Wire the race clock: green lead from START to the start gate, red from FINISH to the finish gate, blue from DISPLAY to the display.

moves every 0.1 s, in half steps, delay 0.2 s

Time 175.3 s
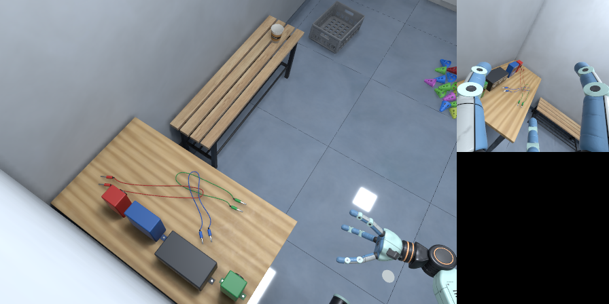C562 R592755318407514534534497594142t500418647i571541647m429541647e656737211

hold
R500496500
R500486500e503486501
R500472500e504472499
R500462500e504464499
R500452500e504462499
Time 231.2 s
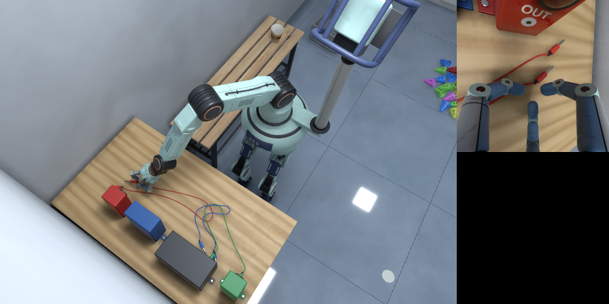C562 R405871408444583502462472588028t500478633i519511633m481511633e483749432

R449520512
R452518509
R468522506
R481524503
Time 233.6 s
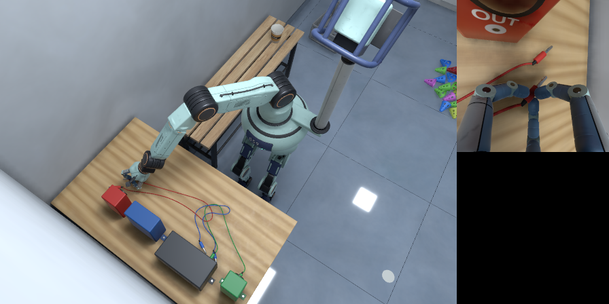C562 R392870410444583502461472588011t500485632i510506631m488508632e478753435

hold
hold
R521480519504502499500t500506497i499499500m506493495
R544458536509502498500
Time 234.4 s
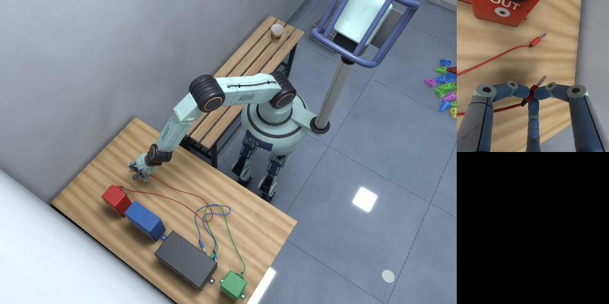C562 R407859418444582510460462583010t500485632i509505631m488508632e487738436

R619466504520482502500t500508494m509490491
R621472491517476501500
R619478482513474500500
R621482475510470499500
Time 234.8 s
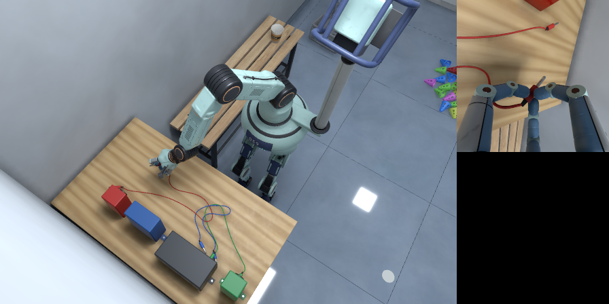C562 R432850419440579512449451571010t500485632i509505631m488508632e501724434

R617488468507468502500
R615494459504464502500i498498499m508489491
R610500453502462499500
R606504446497462497500
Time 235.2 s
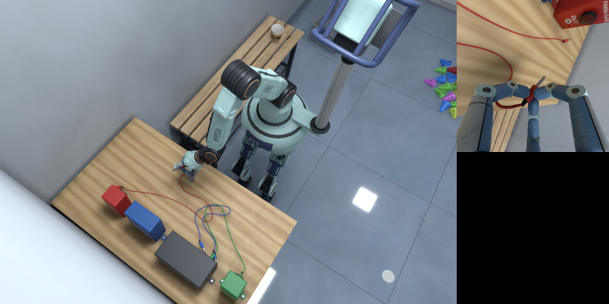C562 R458847411437578501435446553010t500485632i509505631m488508632e515717431

R599508437495462497500i499499500m509489491
R594514428493462495500
R586522419489464493500
R574530411485466492500i500499501m508489491
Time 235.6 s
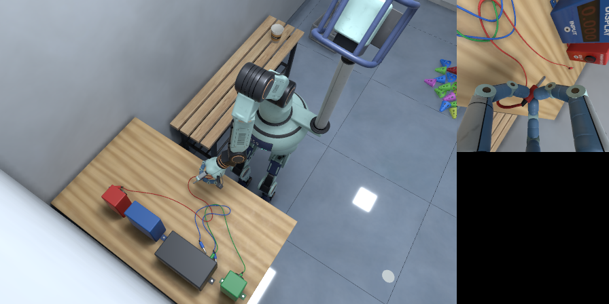C562 R480849397441578481421449534010t500485632i509505631m488508632e525715426

R556536402484470490500
R537542395484474490500
R515550392481480490500
R497552395481486490500
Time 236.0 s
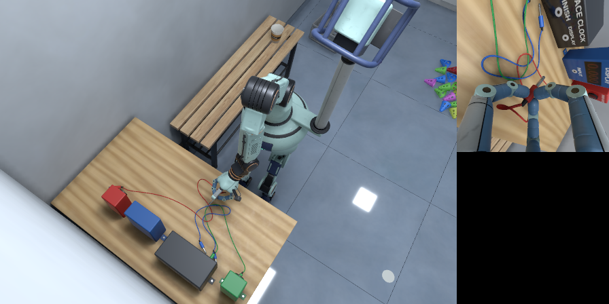C562 R493856376452578461412456521010t500485632i509505632m488508632e527722416

R479550405484492493500
R469546418486496496500
R471536438490498501500
R476526457493500501500
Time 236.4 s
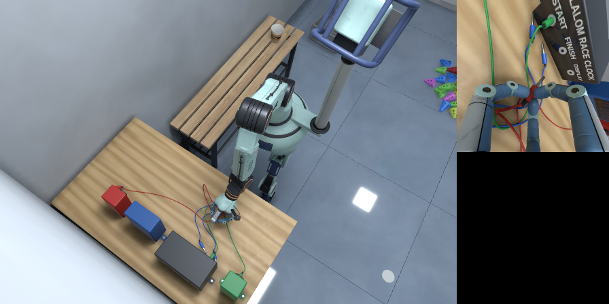C562 R490867355458575449409463520010t500485632i509505632m488508632e522736406

R486514478496500501500
R495504494
Rt500506496i501501501m506492494
hold
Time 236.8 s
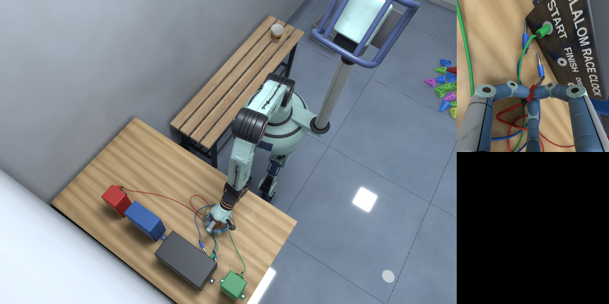C562 R487870349458573447409463521010t500485632i509505632m488508632e521741404

hold
Rt500507495i501500500
hold
hold
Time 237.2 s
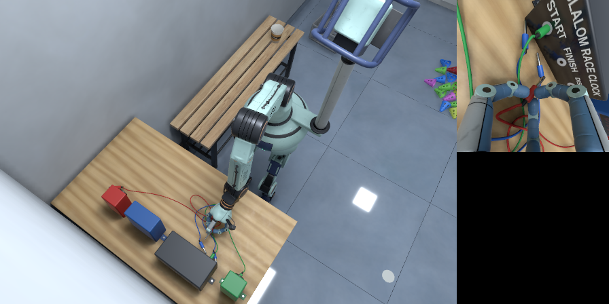C562 R487870349458573446409463521011t500485632i510506632m488508632e520741404

R483500483496500501500
R467498465493498504500
R461498460491498505500
R462496462493498504500
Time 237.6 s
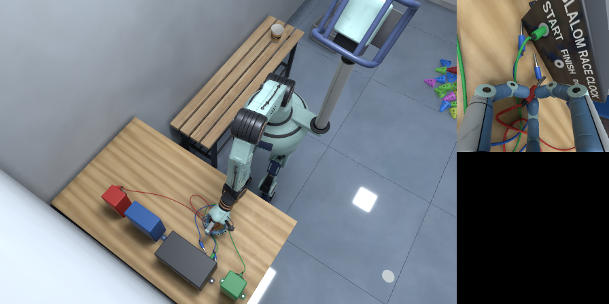C562 R484870345457571444410463521011t500486632i511506632m488508632e519743403

R474498470494498502500i499500500m507491493
R485500479
R489500484t500506496
R490498488
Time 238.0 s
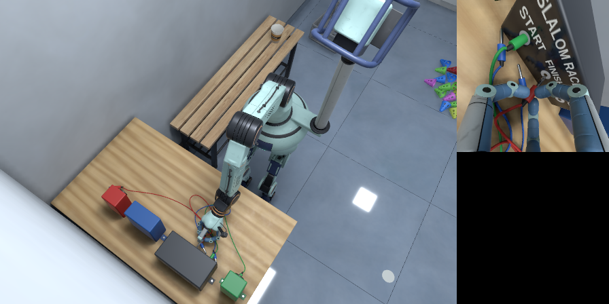C562 R478870338457568441410462522011t500486632i511506632m488508632e516746403

Rt500504498i498499499m505494496
R499500498t500505497i497499497m506493495
Rt500504498i498499498m505494496
Rt500505497m506493495
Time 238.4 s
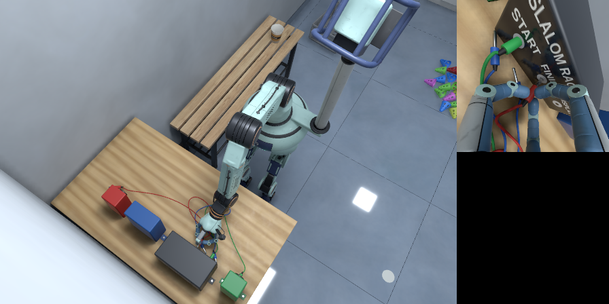C562 R476870336457568441410462522010t500485632i509505631m488508632e516747403

Rt500506496i498498498m507492493
R498498494502500499500t500505497i499500500m506493495
R495498491i499499499m506493494
R494498490t500507496i497499499m508492493
R492500488t500508495i496498498m509491492
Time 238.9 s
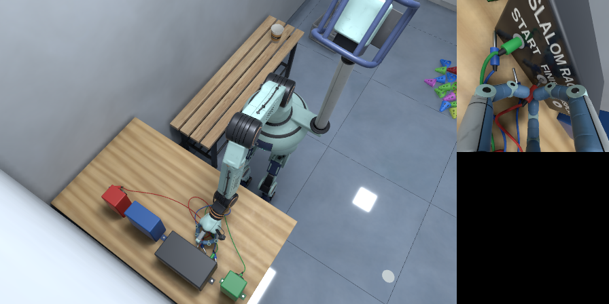C562 R476870336457569441410462522009t500485632i508504630m488508632e516747403

R491500487t500509494i495497497m511490491
R491500489498502501500t500510493i494496495m512489489
R495500494t500511492i493496495m513489488
R496500495498500501500
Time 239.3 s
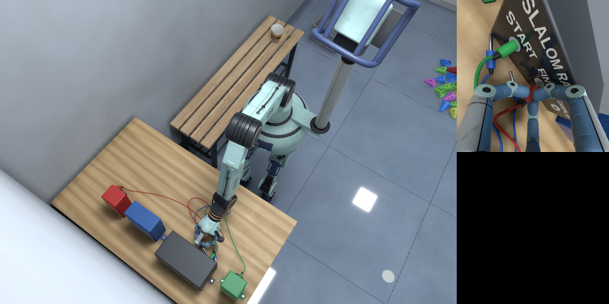C562 R475870334457569441410462522009t500485632i507504629m488507632e516747402

Ri497498499
Ri498498500
R500500500500500500500
hold
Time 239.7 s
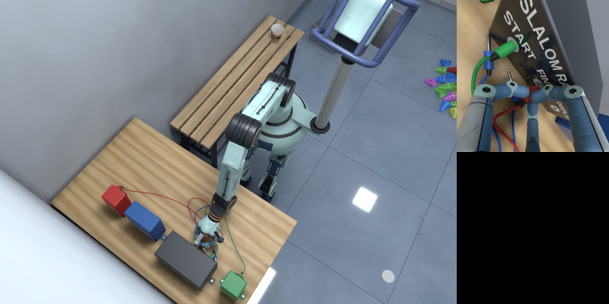C562 R475870334456568441410462522007t500485632i504503626m487507632e516748402

Rt500512491i499499501m514489487
hold
Rt500511492m512490489
R497502497495500504500t500505497i500499501m505495496
R497502497487500509500t500499500i501500500m499500500
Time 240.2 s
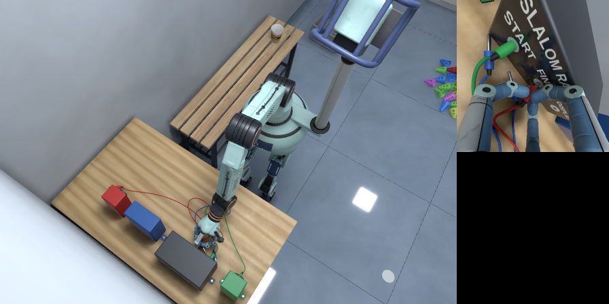C562 R475870334456568441410462522007t500485633i504503626m488507632e516748402

R501502504481500511500t500497500i502501500m497501500
R505504512478498514500i503502500
R511508519477498517500m498501500
R514506520475498516500m500501500
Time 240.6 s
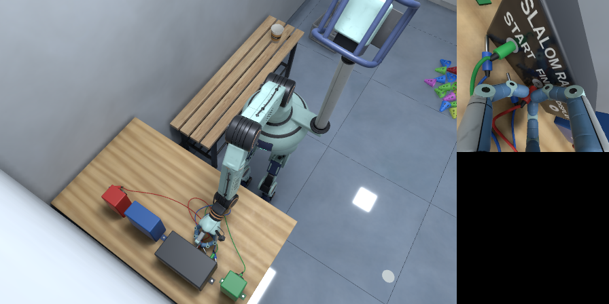C562 R475869334453559434413459526010t500483633i506503626m486508632e515752401

R514506520475498516500
R514506520476498515500i503502502
R509504513484498511500t500501500i505503504
Ri505503504
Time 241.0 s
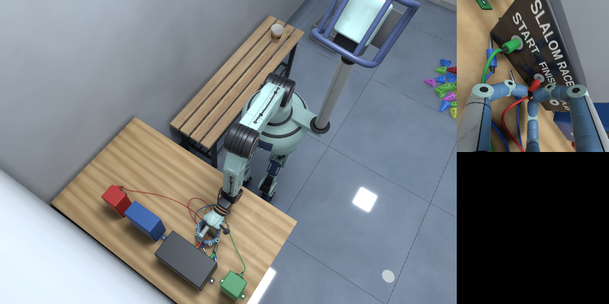C562 R478870338448540425417454533013t500482633i507504627m485509632e514761397

Ri504503504
Rt500505499i500500503m503498500
Rt500506499i498499502m504497500
Rt500506500i497498501
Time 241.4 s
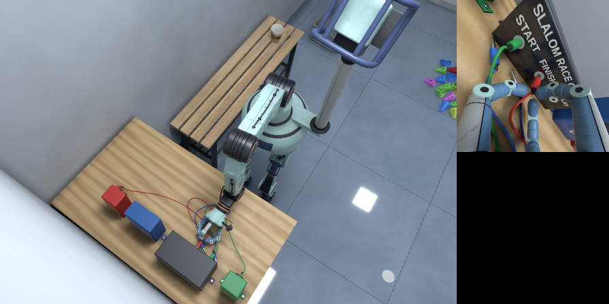C562 R479870339447534422419453535017t500482633i513508631m485509632e514763397

R500500500t500505500i496497500m504497500
Rt500505500i496497500m504498500
Rt500505499i496497500m504498500
Rt500500499i495498500m505498500
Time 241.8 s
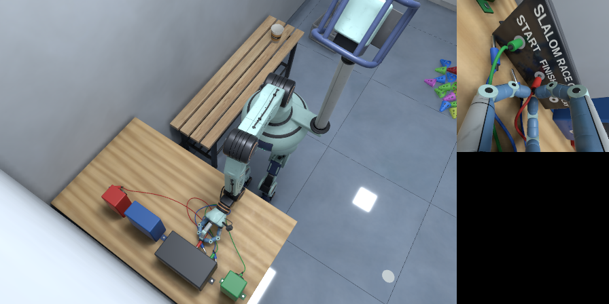C562 R479870339447534422419453534007t500488633i509505633m490505633e514763397

Ri500500499m504498500
Rt500502499i498499499m501499499
R496500495t500508496i493496494m506496494
R492500491t500509495i491495493m507496493
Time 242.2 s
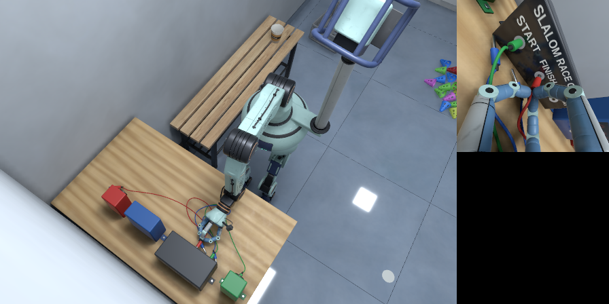C562 R479870340447534422419453535003t500488633i508504633m493504633e514763397

R490500485t500507496i492496494m507496494
R486500480i491496494m508496494
R482500476t500507496m509496494
R481500472t500504499i495497498m506498498
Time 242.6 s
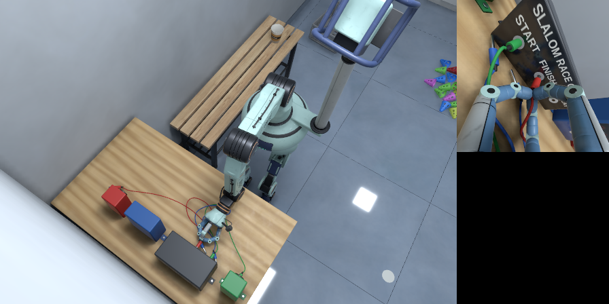C562 R478870339447535422419453534001t500490632i507504631m492503631e514763397

R482502473i495498498m506499498
R486502480
hold
hold
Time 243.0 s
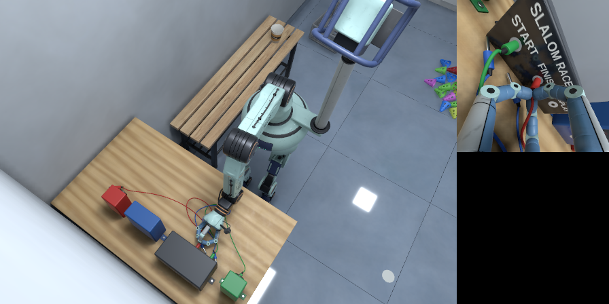C562 R477870336447535422419453534002t500490631i507504631m492503631e513763397

R490500488
R495500494
R499502498
R500502503
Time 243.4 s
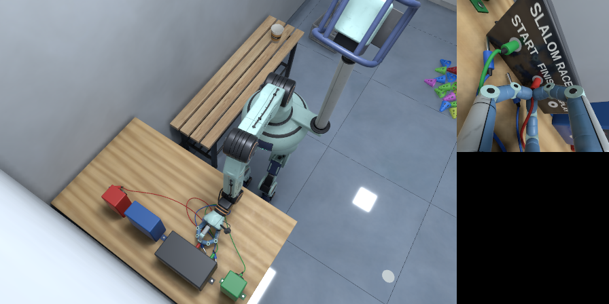C562 R477870336447535422419453534002t500490632i507504631m492503632e513763397

R500502503t500503498
R500500503i495497497
Rt500504497i494496496m506497496
Rt500505497i493496495m507497495
hold
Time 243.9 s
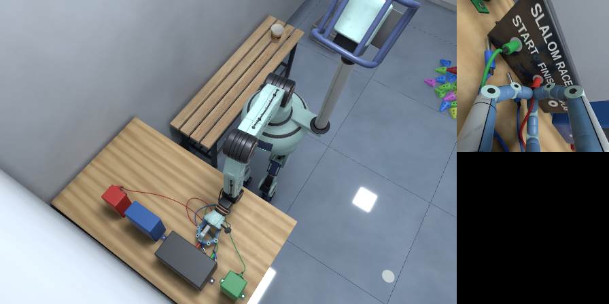C562 R477870337447534422419453535001t500491632i507504632m493503633e513763397

Rt500503497i496497496m504498496
Rt500497499i502501498m498502498
Rt500492500i507504500m493505500
Rt500492501i509505501m492506501
Rt500494501
Rt500498500i504502501
Ri501501500
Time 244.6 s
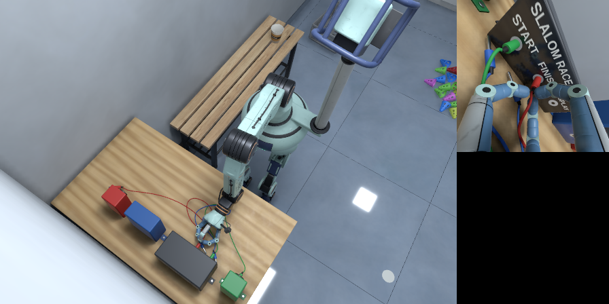C562 R477870337447534422419453535016t500483633i513508632m487508632e513763397

Rt500498500i502501500m498501500
R501500502
R504500505t500497500i503502500m497501500
R507498508m497501500
R509494513
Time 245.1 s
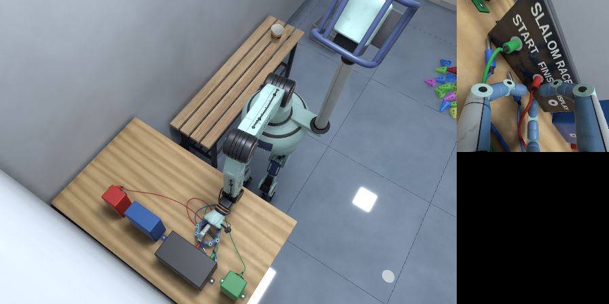C562 R478870338447534422419453535024t500480633i517510633m483510633e513763397

R504488523500498494500t500499500
R495482531502496487500
R472478545503494479500
R447476561505492472500t500497500i503502500m498502500
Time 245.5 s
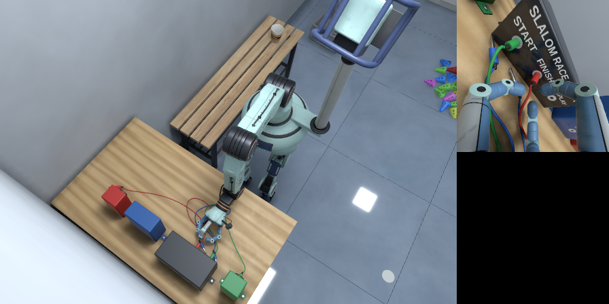C562 R478868342450537422416457533028t500478633i519511633m481511633e512758399

R424478571505494472500t500487502i513508505m487508505
R409482575505498478500t500486507i515509509m485509509
R405488576506502482500t500487508
R401488575504504486500
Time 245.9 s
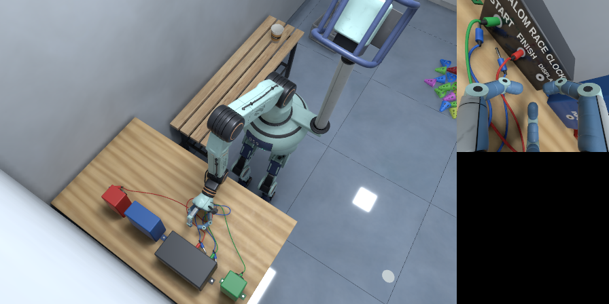C562 R463864357461548422408472529049t500468635i528517637m472517638e497748415

R396492573505504490500
R395494571506502495500t500497502
R395494568507502496500t500499500
R398496566508502501500
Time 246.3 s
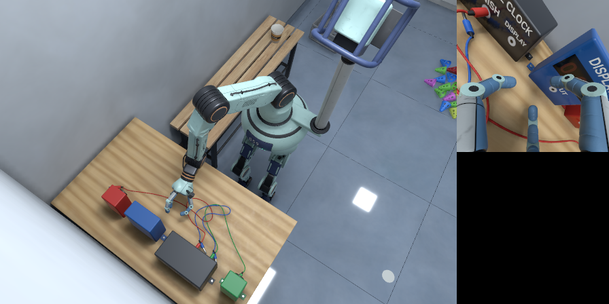C562 R441862373463554425407478530063t500461642i534520642m466520642e485745432

R396498566510502502500t500501499
R396500563511502504500t500500501
R393502563514500507500
R393502560516498510500t500499500
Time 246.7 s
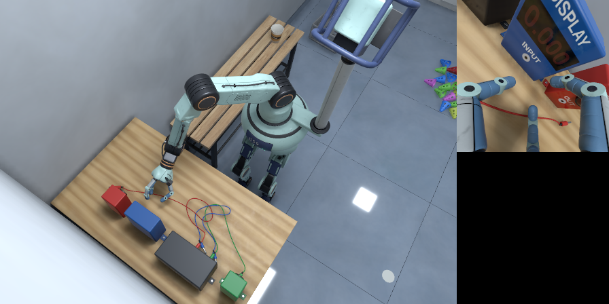C562 R418862387462559429408475529063t500461641i534520642m466520642e477747444

R392504558520498512500
R392506555525498513500
R399508545529496515500
R405510537530494517500
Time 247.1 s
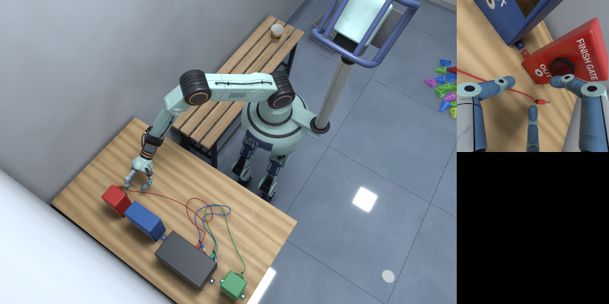C562 R394863400458566437409464522064t500460642i534520642m466520642e471754452

R426514518526496515500
R449516502518498511500
R472510495509498508500
R492504497
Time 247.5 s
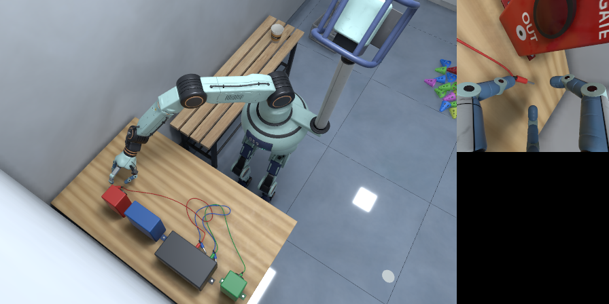C562 R377866406453572448413451510064t500460642i534520642m466520642e468763453

hold
hold
hold
hold
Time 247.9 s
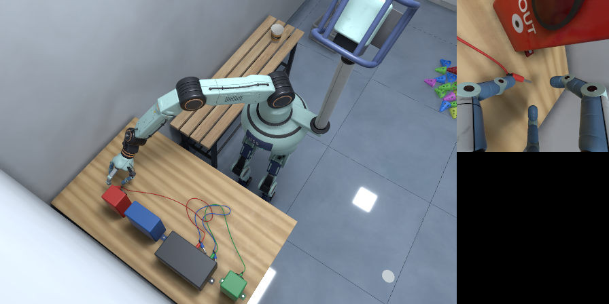C562 R376867405452572449414450510064t500460642i534520642m466520642e467764452

R477504480
R456508461
R462518462
R478524474498500501500
R491524487
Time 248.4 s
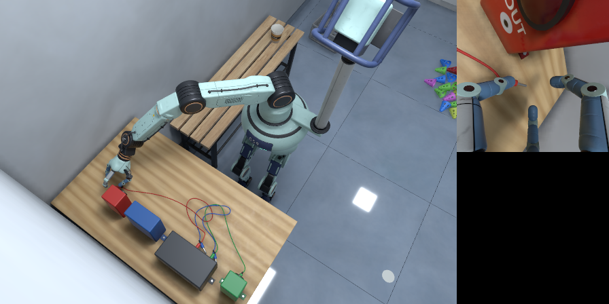C562 R370868400453572449414450509064t500460642i534520642m466520642e466773450

R499524496
R499518498
R498510501
R498504507
